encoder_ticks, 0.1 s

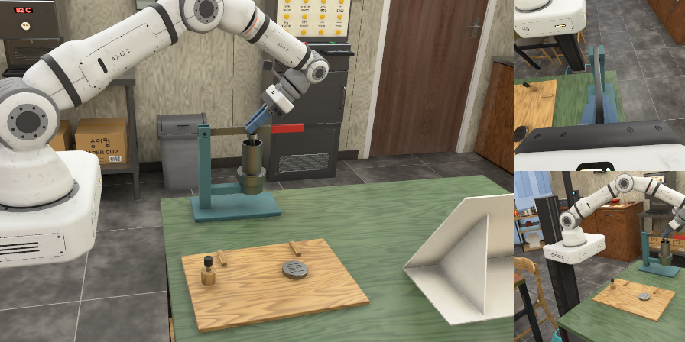R joints -22 59 62 16 101 19, 550 265 1042, -71 1 -71, 1 100 1, 12. Torso joints 613. Base. Camera 279 -923 1465, 22 88 -41, 97 -23 3
1797,2717,2754,2233,3201,2269,12,613,0,0,2048

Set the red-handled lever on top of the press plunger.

1797,2718,2752,2233,3202,2269,26,613,0,0,2048
